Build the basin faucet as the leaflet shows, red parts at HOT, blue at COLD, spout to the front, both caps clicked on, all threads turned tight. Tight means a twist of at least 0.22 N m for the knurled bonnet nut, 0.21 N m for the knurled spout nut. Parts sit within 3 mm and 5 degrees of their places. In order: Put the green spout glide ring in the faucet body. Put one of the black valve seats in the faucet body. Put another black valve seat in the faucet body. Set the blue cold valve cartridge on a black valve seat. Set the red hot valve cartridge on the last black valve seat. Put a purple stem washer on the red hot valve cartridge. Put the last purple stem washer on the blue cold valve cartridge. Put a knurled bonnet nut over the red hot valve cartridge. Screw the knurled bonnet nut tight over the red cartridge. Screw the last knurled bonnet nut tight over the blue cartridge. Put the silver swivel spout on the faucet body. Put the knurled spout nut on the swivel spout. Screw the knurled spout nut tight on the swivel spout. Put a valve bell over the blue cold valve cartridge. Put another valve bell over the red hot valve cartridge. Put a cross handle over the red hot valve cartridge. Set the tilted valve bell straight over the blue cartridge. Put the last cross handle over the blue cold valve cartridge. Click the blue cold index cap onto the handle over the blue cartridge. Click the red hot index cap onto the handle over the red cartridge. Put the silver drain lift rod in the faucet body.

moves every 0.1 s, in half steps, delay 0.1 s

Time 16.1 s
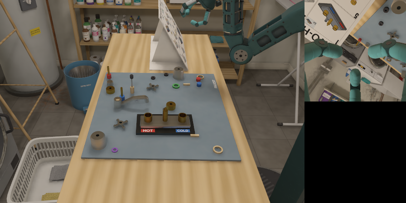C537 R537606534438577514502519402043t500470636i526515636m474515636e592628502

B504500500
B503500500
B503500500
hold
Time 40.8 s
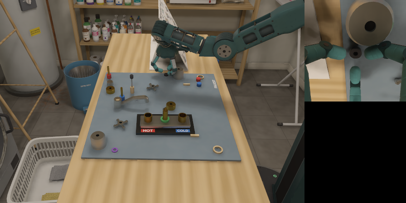C537 R518669526500600500451500413032t500476636i521512636m479512636e572618492

R500512500t500509500i493496500m507496500
Rt500501500i499499500m501499500
Rt500502499i496498498m504498498
Rt500502500i497498500m503498500
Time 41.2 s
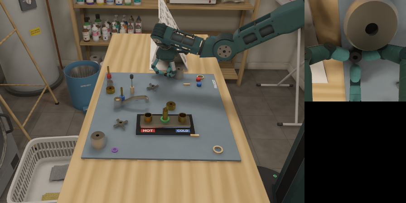C537 R518671526500600500451500413022t500481636i517510636m483510637e572619492

hold
Rt500504501i497498501m503498501
Rt500501500i499500500m501499500
Rt500501499i497498498m503498498
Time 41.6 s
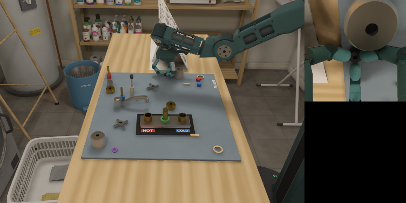C537 R518671526500600500451500413016t500483636i514508636m486508636e572619492

R500496500t500503498i495497497m505497497
R500480497504498505500
R502462493505492509500
R504454473505482512500
